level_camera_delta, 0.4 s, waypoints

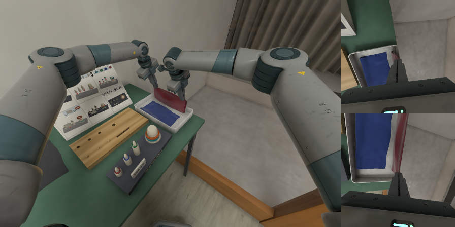R 68 437 594, 21 94 26, 59 -34 73, 2. L -96 436 725, 21 94 27, 59 -34 73, 2. Base. Head 7 43. Camera 567, 0 68 73, 100 0 0

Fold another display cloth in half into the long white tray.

R486518482498500501501 L487517482499500501501 B500500500
